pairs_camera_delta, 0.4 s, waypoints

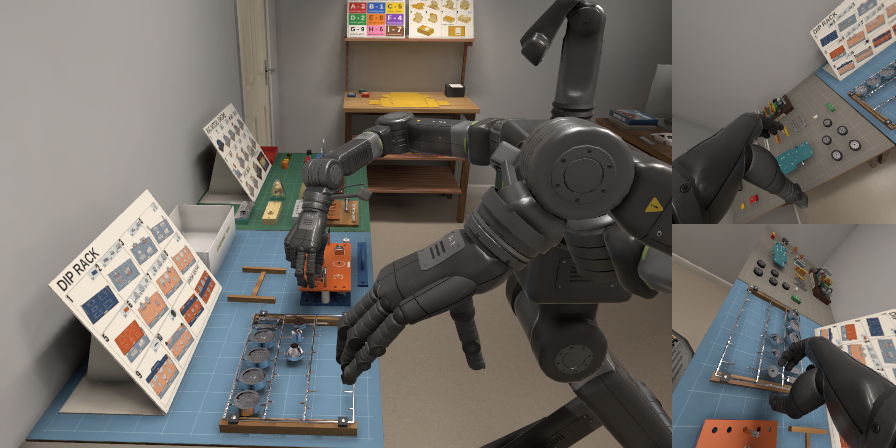R -50 112 1125, 0 91 42, -34 39 -85, 43, tips 14 18 124, 24 76 125, 7 76 126, -10 40 66, -22 39 59. L 73 125 490, -1 91 42, 100 2 -3, 96, tips 15 12 123, 21 -106 124, 4 -106 125, -13 -107 122, -28 -104 102. Base. Camera 687, 0 -91 -42

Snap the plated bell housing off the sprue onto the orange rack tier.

R: position x=-30 y=+86 z=-92 rotation rx=-0.1 ry=+8.8 rz=+4.5 grip=+1 thumb thumb_x=+0 thumb_y=+0 thumb_z=+0 index index_x=+0 index_y=+0 index_z=+0 middle middle_x=+0 middle_y=+0 middle_z=+0 ring ring_x=+0 ring_y=+0 ring_z=+0 little little_x=+0 little_y=+0 little_z=+0 | L: position x=+0 y=+0 z=+0 | base forward=+0 left=+0 turn_left=+0.0
